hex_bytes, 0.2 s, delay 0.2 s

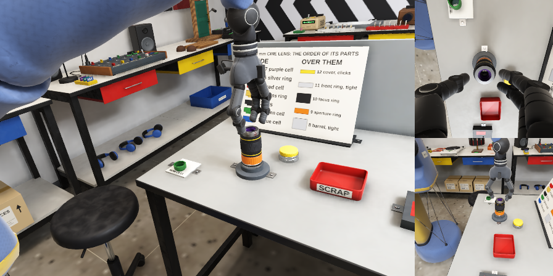R 79 307 729, 0 100 0, 63 0 77, 60, tips 0 -42 176, 15 41 178, -15 41 178. Camera 468, -5 43 90, 99 12 0

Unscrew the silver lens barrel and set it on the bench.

8027FD8128008008019A9800800800800800800800800800
